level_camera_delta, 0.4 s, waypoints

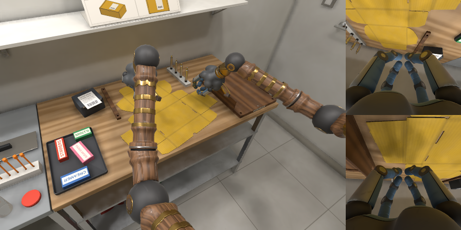R 165 672 868, -39 82 42, -91 -41 -5, 17, tips 0 -18 178, 18 0 179, 0 18 178, -18 0 179. L -141 552 709, -24 81 53, -13 52 -85, 17, tips 0 19 179, 18 0 178, 0 -18 178, -19 0 179. Base. Camera 1607, 2 72 70, 100 -3 0

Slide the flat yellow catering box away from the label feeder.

R500500500500500500501t500500500i501500500m500501500r499500500 L437622433473495503500t500500500i500500500m500500500r500500500 B500500500
